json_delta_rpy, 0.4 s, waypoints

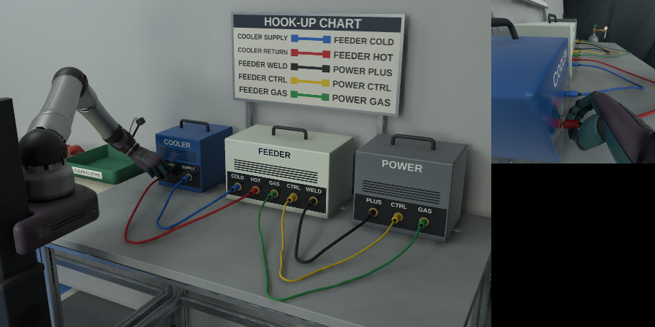R 689 141 880, 56 -14 -82, -23 -97 1, 10, tips 9 37 122, 24 60 125, 3 64 126, -10 43 56, -22 42 50. Base. Camera -820 -1113 1547, 81 49 -31, 51 -86 -2

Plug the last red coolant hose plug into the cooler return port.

{"arm": {"position": {"x": 9.9, "y": 0.7, "z": 0.3}, "rotation": {"roll": 0.4, "pitch": 0.2, "yaw": 1.5}, "grip": 0.00, "thumb": {"thumb_x": 10.5, "thumb_y": 30.0, "thumb_z": -14.5}, "index": {"index_x": -2.9, "index_y": -17.0, "index_z": -6.9}, "middle": {"middle_x": 1.6, "middle_y": -20.2, "middle_z": -10.0}, "ring": {"ring_x": -0.3, "ring_y": -0.6, "ring_z": 0.2}, "little": {"little_x": 0.6, "little_y": -0.4, "little_z": 0.3}}, "base": {"forward": 0.3, "left": 0.0, "turn_left": 0.0}}
